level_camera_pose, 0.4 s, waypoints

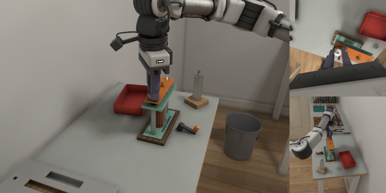R 16 304 559, 0 100 0, -25 0 97, 23. Base. Camera 451, -1 49 87, 100 2 0
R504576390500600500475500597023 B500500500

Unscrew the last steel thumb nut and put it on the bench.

R504576390501600500408501538000
